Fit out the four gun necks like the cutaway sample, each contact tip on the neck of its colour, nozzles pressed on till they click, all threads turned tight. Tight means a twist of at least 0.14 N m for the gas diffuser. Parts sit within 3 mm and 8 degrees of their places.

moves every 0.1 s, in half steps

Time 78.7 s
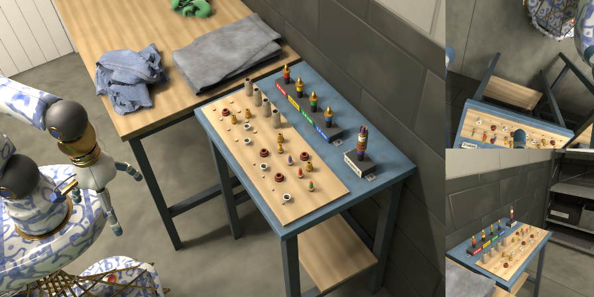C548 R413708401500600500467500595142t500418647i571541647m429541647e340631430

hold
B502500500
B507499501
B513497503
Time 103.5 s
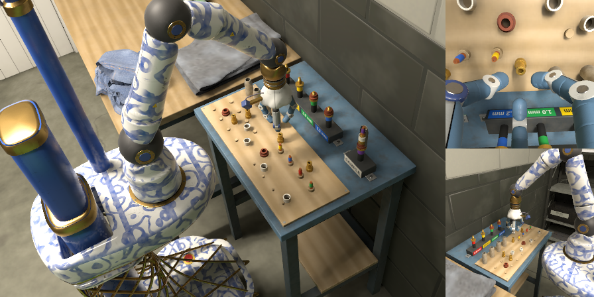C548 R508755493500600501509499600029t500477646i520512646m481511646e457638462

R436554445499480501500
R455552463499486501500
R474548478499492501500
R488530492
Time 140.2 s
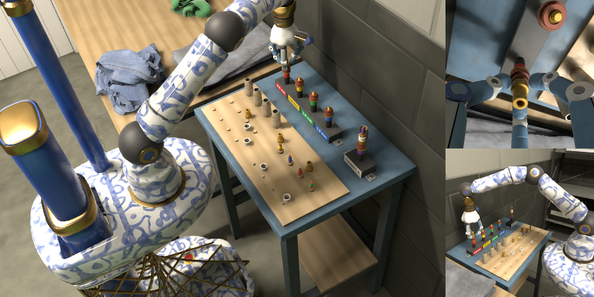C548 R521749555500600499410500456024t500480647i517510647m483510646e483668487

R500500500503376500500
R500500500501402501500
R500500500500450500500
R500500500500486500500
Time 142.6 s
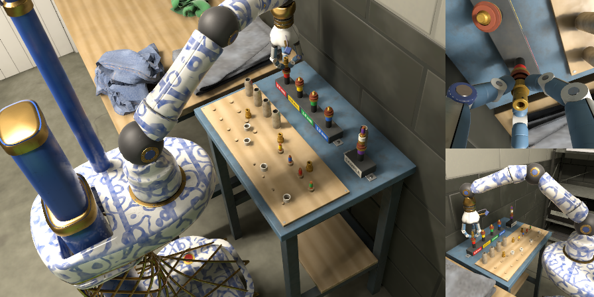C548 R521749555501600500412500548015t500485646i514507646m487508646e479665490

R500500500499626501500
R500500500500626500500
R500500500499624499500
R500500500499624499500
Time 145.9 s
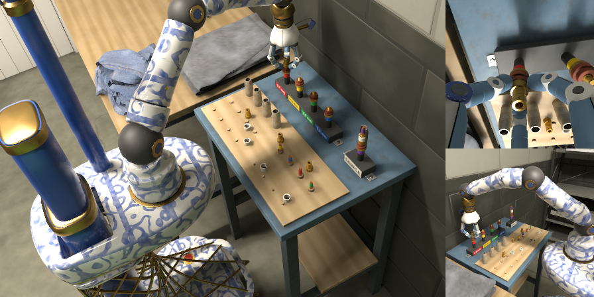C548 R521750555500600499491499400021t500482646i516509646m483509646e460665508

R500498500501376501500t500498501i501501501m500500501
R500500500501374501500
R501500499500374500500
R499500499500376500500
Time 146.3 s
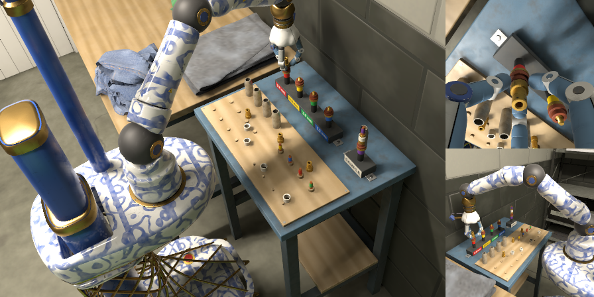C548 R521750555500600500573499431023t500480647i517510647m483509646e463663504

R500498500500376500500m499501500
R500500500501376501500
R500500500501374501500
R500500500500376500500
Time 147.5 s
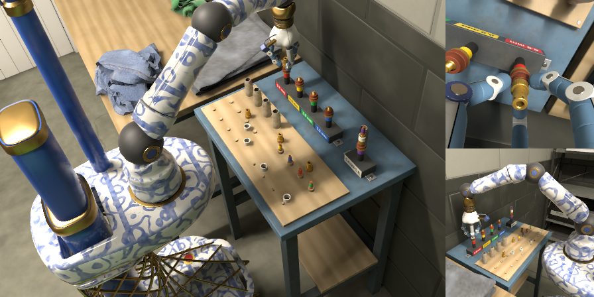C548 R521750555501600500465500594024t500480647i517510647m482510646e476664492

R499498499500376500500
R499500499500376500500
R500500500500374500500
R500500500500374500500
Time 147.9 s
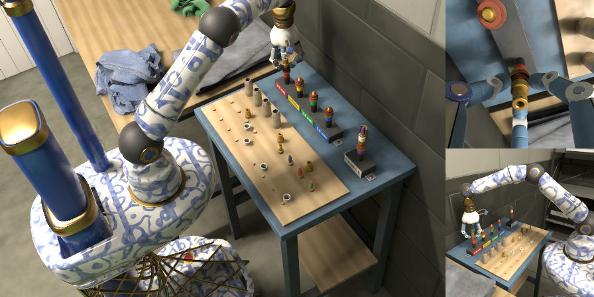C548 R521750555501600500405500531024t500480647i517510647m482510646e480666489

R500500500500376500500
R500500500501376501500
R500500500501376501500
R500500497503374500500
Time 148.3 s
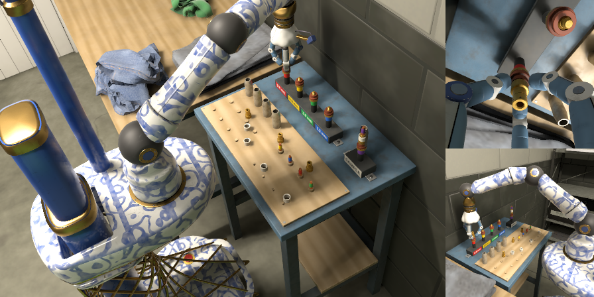C548 R521750555500600500417500445024t500480647i517510647m482510646e484668486

R500498500501402499500
R500498500500450500500
R500500500500486500500
hold
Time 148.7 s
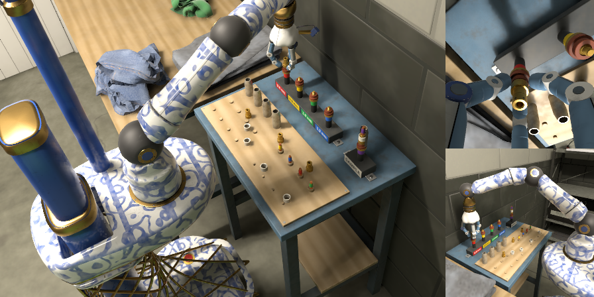C548 R521750555500600500440500420024t500480647i517510647m482510646e486670485

hold
Rt500506500i495497500m504498500
hold
Rt500506500
Rt500502499i499499499m500499500
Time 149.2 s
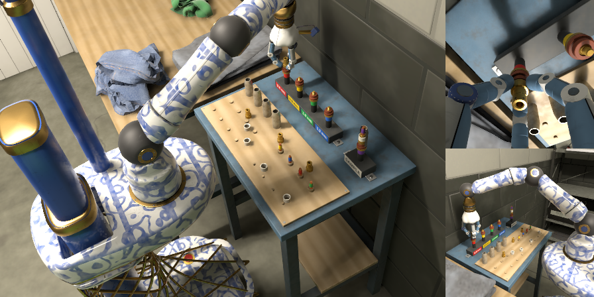C548 R521750555500600500439500420017t500484647i514508647m485509647e486670485

Rt500505497i495497497m504497498
Rt500508496i491494495m509495496
Rt500511495i488493494m512493494
Rm511494494
R500500500500512500500
R497500500500532500500
R497500500500564500500
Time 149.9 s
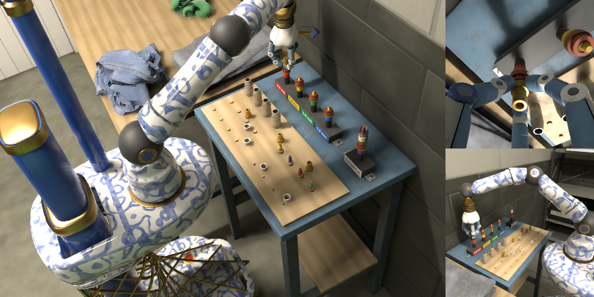C548 R521750555500600500432500427015t500485647i514507646m486509646e485669485

R500500500499596501500
R500500500499616501500i488495494m508493495
R500500500499624499500
R499500501499626499500
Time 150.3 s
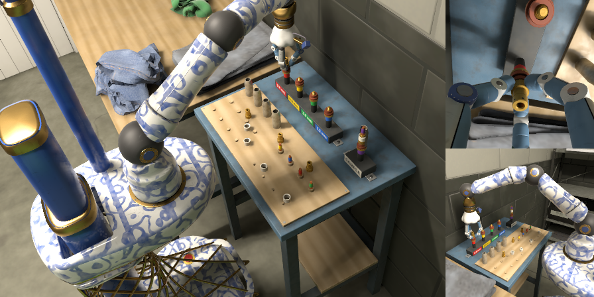C548 R521750555500600500400500495015t500485647i514507646m487509646e482667488

R499500501500626500500
R500500500499624501500
R500500500499624501500
R499500501500626500500i488496494m508492495
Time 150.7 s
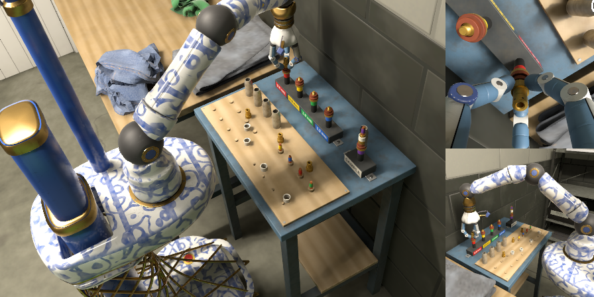C548 R521750555500600500426500567015t500485647i514507646m487509646e478665491

R499500501500626500500
R500500500500624500500
R501500501500624500500
R501500501499624499500
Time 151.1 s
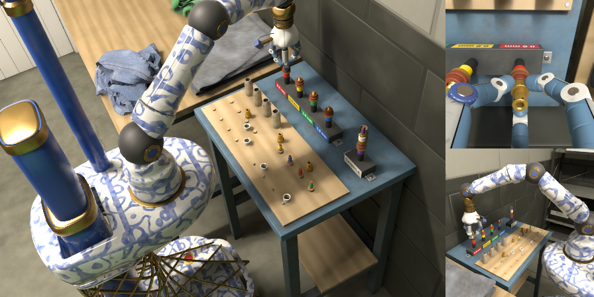C548 R521750555500600500518500598015t500485647i513507646m486509646e473663494

R501500501500624500500
R501500501500626500500
R500500500500626500500
R500500500500624500500
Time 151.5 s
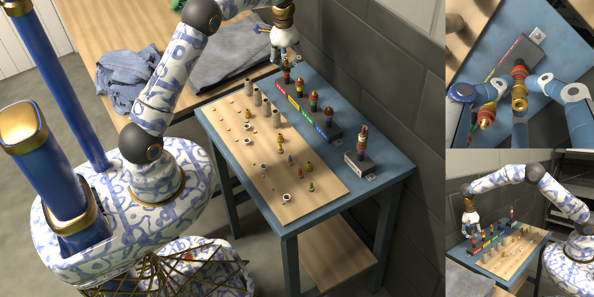C548 R521750555500600500588500547015t500485647i513507646m486509646e469663498

R501500499500624500500
R501500499500626500500
R501500499499626499500
R500500500499626499500
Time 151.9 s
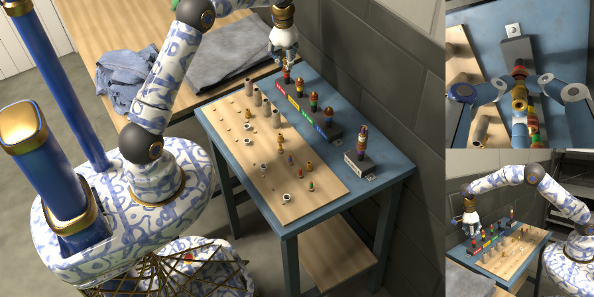C548 R521750555500600500592500460015t500485647i513508646m486509646e465663502

R500500500500624500500i488496494m508492495
R500500500500624500500
R499500499500624500500
R499498499500598500500
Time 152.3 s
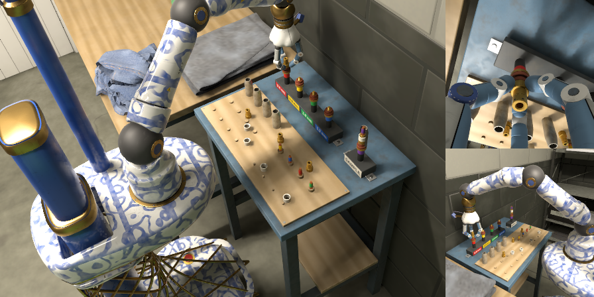C548 R521750555500600500526500404015t500485647i513508646m485508646e461664506

R499498499500550500500
hold
hold
Rt500512494i486493492m512491493
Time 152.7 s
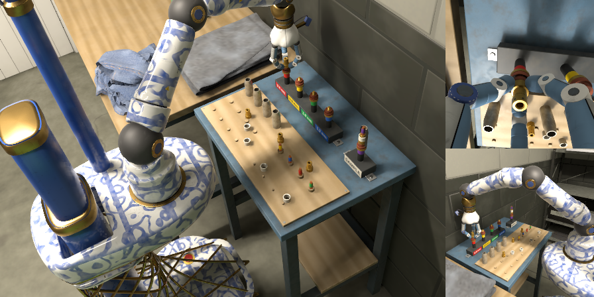C548 R521750555500600500504500400015t500485647i513508646m485508646e460665507

R499500499499502499500t500520488i476487484m522486485
R499500499500516500500t500527483i469483475m530482477
R499498499500528500500i468483475
R499498499500534500500m529482477
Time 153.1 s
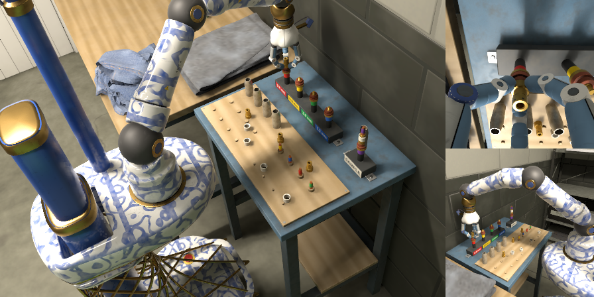C548 R521750555500600500494500400013t500486646i512508646m487508645e460665507

R499498499500532500500
R499498499500528500500
R499498499500524500500
R499498499500520500500
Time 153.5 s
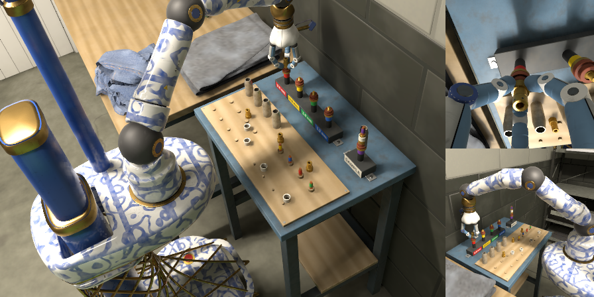C548 R521750555500600500471500404013t500486646i513507646m487508645e459665508

R499498499500518500500
R499498499500516500500
R499498499500516500500
R499498499500514500500
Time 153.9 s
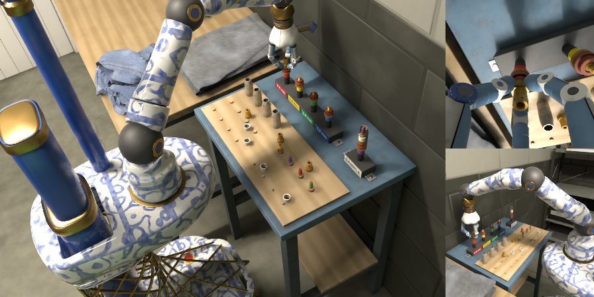C548 R521750555500600500462500408013t500486646i513506646m488508645e458665509

R499498499500512500500
R499498499500512500500
R499498499500512500500
R499498499500510500500i466486475m526480478
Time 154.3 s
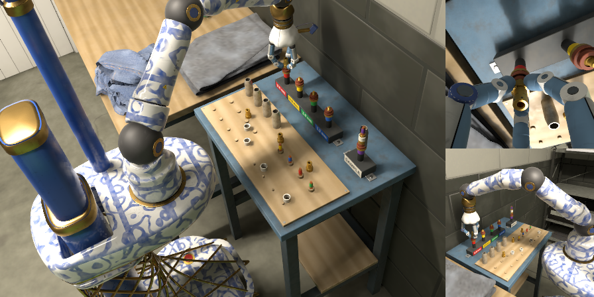C548 R521750555500600500453500412013t500486646i514506646m489509645e458666509

R499498499500508500500
R499498499500508500500
R499498499500510500500
R499498499500508500500i465488475m525479478
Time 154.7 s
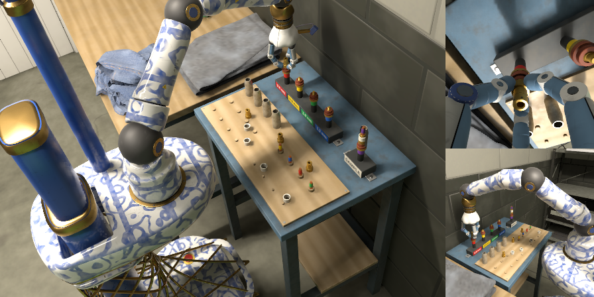C548 R521750555500600500447500415013t500486646i514506646m489509645e457666509

R499498499500508500500
R499498499500508500500
R499498499500508500500
R499498499499508501500
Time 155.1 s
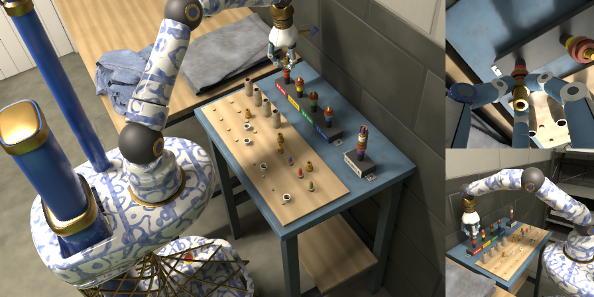C548 R521750555501600500443501418013t500486646i514506646m488509645e457666510

R499498499499508501500
R499498499500508500500t501526483m525478478
R499498499500508500500
R499498499500506500500t501526483i464489474m525477478
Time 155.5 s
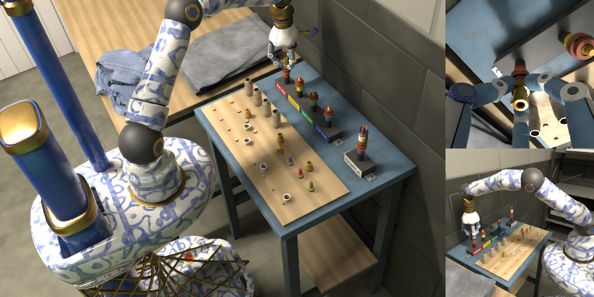C548 R521750555500600500439500421013t500486646i514506646m488509645e457666510

R499498499500506500500
R499498499500506500500
R499498499500508500500
R499498499500508500500
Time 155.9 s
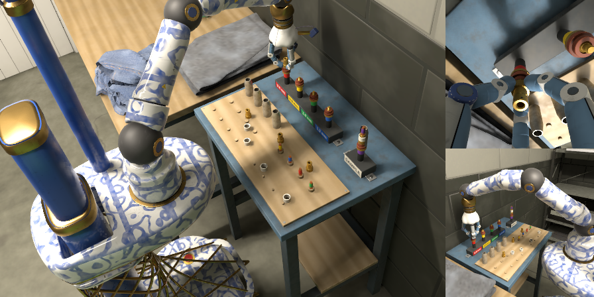C548 R521750555501600500435500424013t500486646i513506646m488509645e457666510

R499498499500506500500
R499498499500506500500
R499498499500506500500
R499498499500506500500
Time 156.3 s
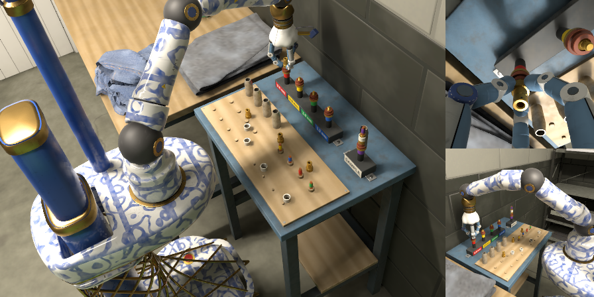C548 R521750555501600500432500426013t500486646i514506646m488509645e457666510

R499498499500508500500t501526483i464489474m524476477
R499498499500508500500t501526483
R499498499500506500500t501526483i464490474
R499498499500506500500t501526483
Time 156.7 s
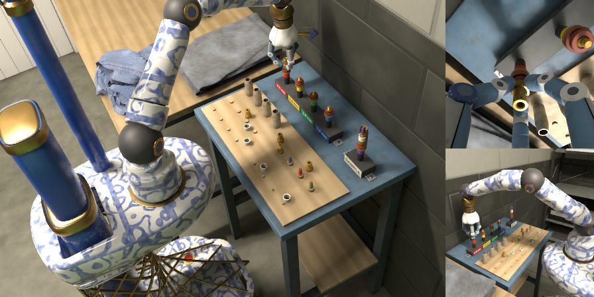C548 R521750555501600500429501429013t500486646i513506646m488508645e456666510

R499498499500508500500t501526483
R499498499500508500500t501526484
R499498499500508503500t501526484
Rt501526484
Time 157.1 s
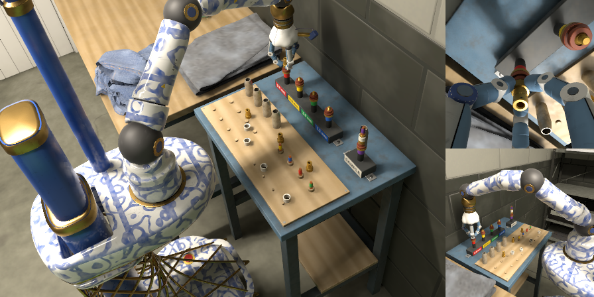C548 R521750555500600500426500433013t500486646i513507646m488509645e456667511

R499498499500506500500t502526483
Rt502526483
Rt502526483m524475477
Rt502526483
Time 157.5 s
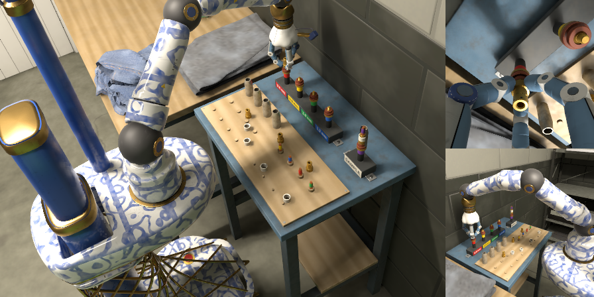C548 R521750555500600500425500434013t500486646i513507646m488508645e456667511

Rt502526483
Rt501520488i471489481m521484484
Rt500507497i489497495m507493496
R499496499t500499500i500501500m500501500
Rt500499500i501501500m499500500
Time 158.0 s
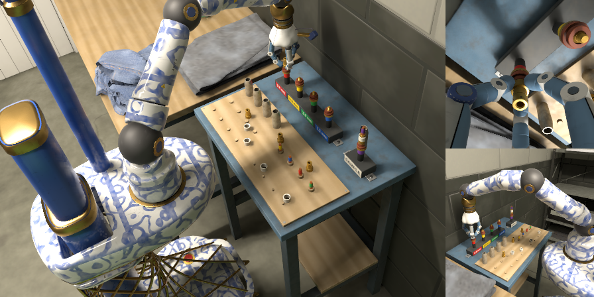C548 R521750555500600500425500434016t500485647i515506646m487509646e456666511

Rt500499500i501502500m498501500
Rt500499499i501502499
Rt500495499i503503500m495502500
Rt500494499i503503500
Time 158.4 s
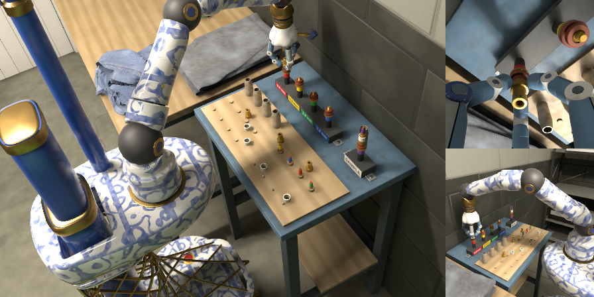C548 R521750555500600500425500434023t500480646i517509646m484511646e456666511

hold
Rt500498500
R500500500500498500500t500500501i501501500m499500501
R500498500500486500500
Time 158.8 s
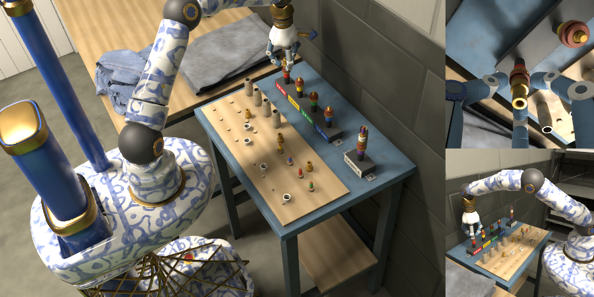C548 R521750555500600500426500433029t500477646i519511646m481512646e456666511

R500494500500474500500
R500474500500478500500
R497454497500486500500
R488438489500472500500
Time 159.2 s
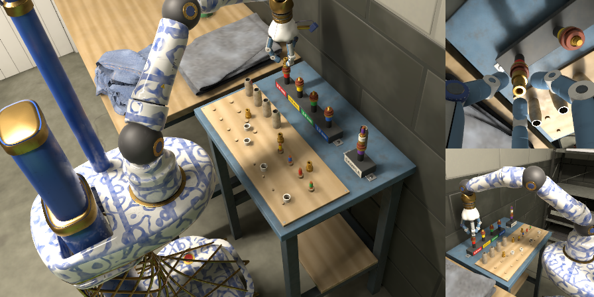C548 R520744555500600500436500423029t500477647i519511646m481512647e456664509

R475434477500450500500
R458456460500422500500
R444484449499400501500
R442506445499388501500
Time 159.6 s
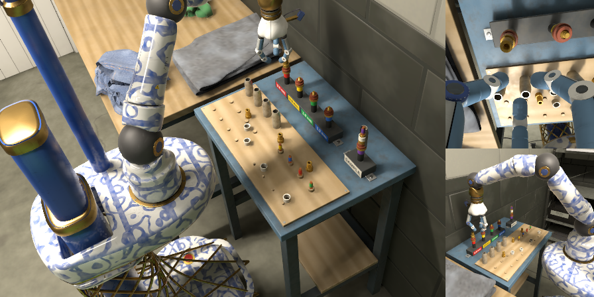C548 R511737547500600501491501400029t500477647i519511646m481512647e450652500

R445514448499388501500
R449522452499388501500
R451524456497388500500
R454530456499388501500
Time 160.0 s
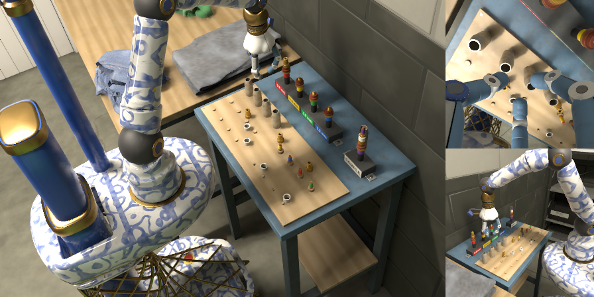C548 R500742537501600500566500425029t500477647i519511646m481512647e447644489

R455534457499388501500
R455540457499388501500
R455546460499388501500
R461556463500390500500
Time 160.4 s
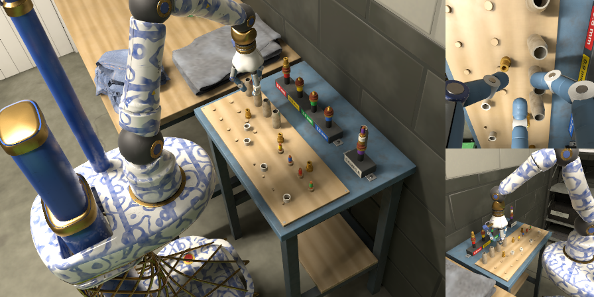C548 R491751528501600500600499496029t500477647i519511646m481511647e446640482

R467564468500400500500
R478564479499426501500
R490554490499454501500
R497532497501478501500
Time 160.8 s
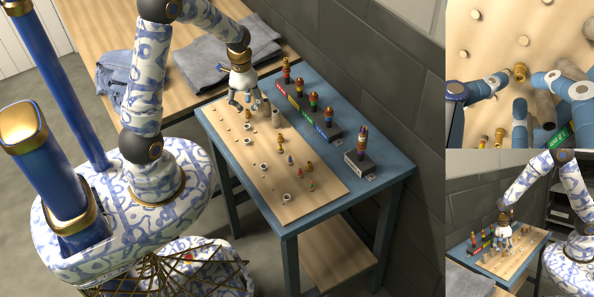C548 R487763525500600500591500542029t500477647i519511646m481511647e450642483

hold
R499500499500500500500
hold
hold
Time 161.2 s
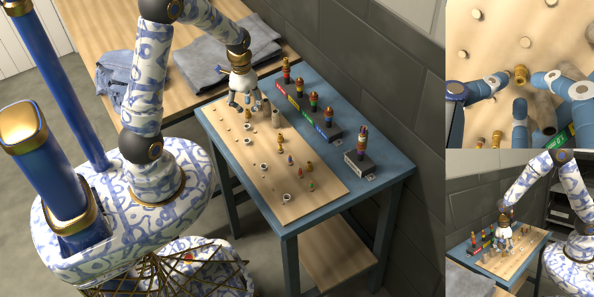C548 R487763525500600500590500543029t500477647i519511646m481511647e451642483

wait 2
R501502499
hold
R500502500
hold
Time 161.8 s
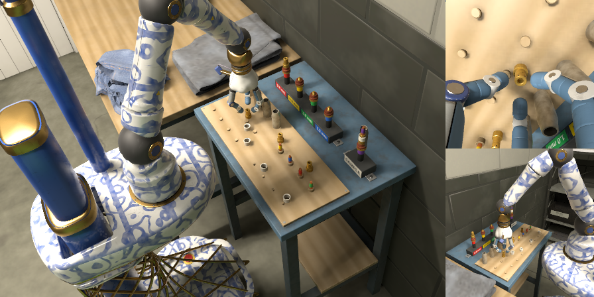C548 R487764525500600500590500543029t500477647i519511646m481511647e451642483

hold
hold
R500508503
R499516504
R497524503
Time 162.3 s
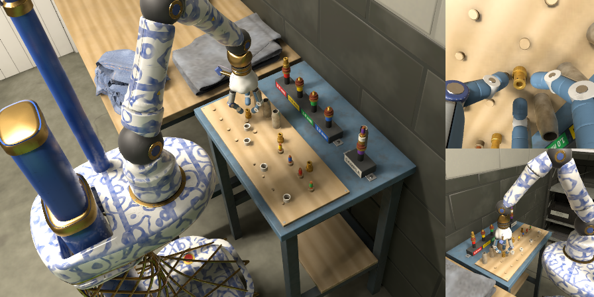C548 R487766525500600500590500543029t500477647i519511646m481511647e452643484

R499528499
R500532500
R500532500
R500520500
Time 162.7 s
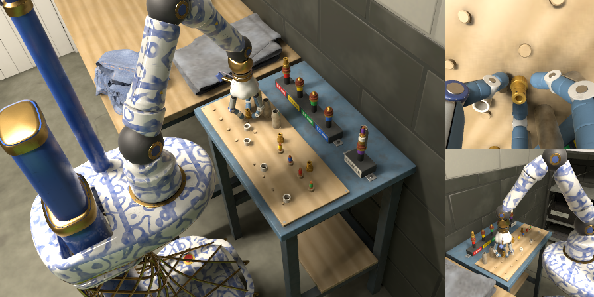C548 R487772525500600500590500543029t500477647i519511646m481511647e454646488

hold
hold
Rt500503500i498499500m502498500
Rt500505500i496498500m504497500
Rt500506500
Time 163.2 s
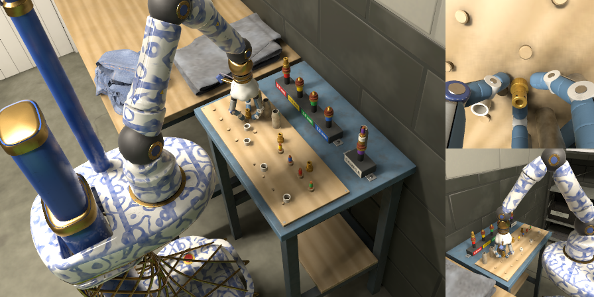C548 R487773525500600500590500543025t500480647i518510646m482510647e454646488

Rt500506500i496498500m504497500
Rt500506500i496498500m505497500
Rt500506500i496498500
R500502500t500502499i499499499m502499499
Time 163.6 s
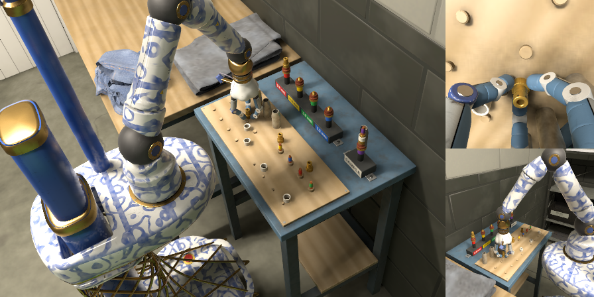C548 R487772525500600500590500543017t500485648i515509647m486508648e454646488

Rt500505497i495496497m506497496
R500502500t500506496i493495496m508495495
R500490500
R500476500i493496497
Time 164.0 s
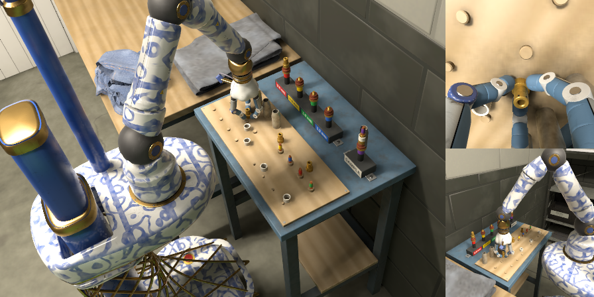C548 R487772525500600500590500543016t500485647i515508646m486508646e454646488

R500462500
R501452501500494500500
R501434501500466500500
R504418501500434500500
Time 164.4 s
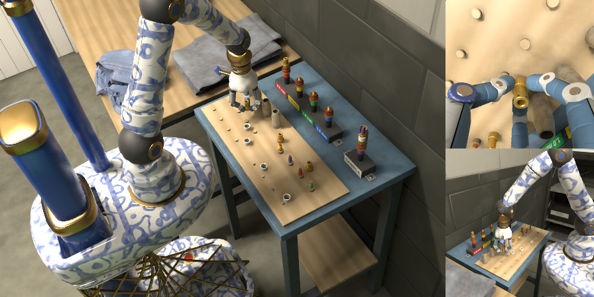C548 R487762525500600500586500551016t500485646i514508646m486508646e450642482

R509408503500410500500
R514410505499396501500
R519416507499390501500
R524424506500390500500
